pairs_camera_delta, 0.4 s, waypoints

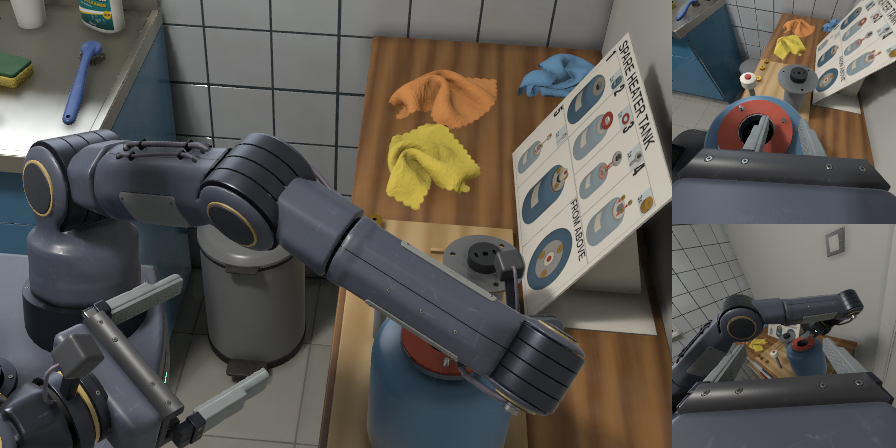R -109 96 798, 70 -35 63, 67 64 -38, 110. L 175 116 1073, -4 -7 100, 100 -1 4, 42. Base. Camera 1773, 2 -75 -66

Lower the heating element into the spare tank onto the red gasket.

R: position x=+0 y=+0 z=+0 rotation rx=-0.1 ry=+0.0 rz=+0.0 | L: position x=+2 y=-29 z=+14 rotation rx=-0.6 ry=+7.7 rz=+6.5 grip=+26 | base forward=+0 left=+0 turn_left=+0.0
